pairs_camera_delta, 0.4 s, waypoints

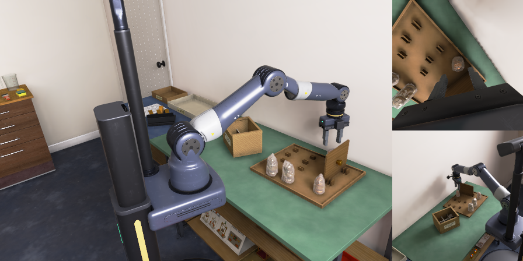R 589 47 1308, 10 90 43, 98 -17 13, 52. Base. Camera 782, -9 -90 -43

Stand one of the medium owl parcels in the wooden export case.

position x=+4 y=+32 z=+15 | base forward=+0 left=+0 turn_left=+0.0
